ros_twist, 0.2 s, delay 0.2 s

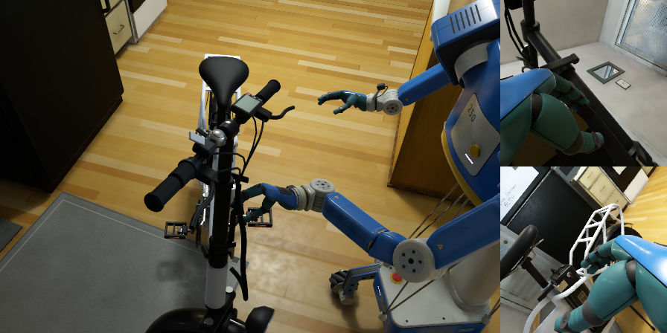R 338 -515 788, 91 41 -5, 39 -90 -20, 80, tips 15 -1 125, 21 94 126, 4 94 125. L 675 26 912, 84 39 -37, -42 5 -91, 44, tips 15 -21 125, 21 -81 127, 4 -80 127. Base. Camera 696 763 1905, -4 -67 -74, -100 7 -1

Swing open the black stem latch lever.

right_twist: {linear: {x: 0.000, y: 0.000, z: 0.000}, angular: {x: 0.00, y: 0.00, z: 0.00}}
right_gripper: {position: 0.080}
right_thumb: {thumb_x: 0.000, thumb_y: 0.000, thumb_z: 0.000}
right_index: {index_x: 0.000, index_y: 0.000, index_z: 0.000}
right_middle: {middle_x: 0.000, middle_y: 0.000, middle_z: 0.000}
left_twist: {linear: {x: -0.075, y: -0.015, z: -0.049}, angular: {x: 0.00, y: 0.00, z: 0.00}}
left_gripper: {position: 0.027}
left_thumb: {thumb_x: 0.000, thumb_y: 0.000, thumb_z: 0.000}
left_index: {index_x: 0.004, index_y: 0.011, index_z: -0.005}
left_middle: {middle_x: -0.001, middle_y: 0.016, middle_z: -0.007}
cmd_vel: {linear: {x: 0.000, y: 0.000}, angular: {z: 0.00}}
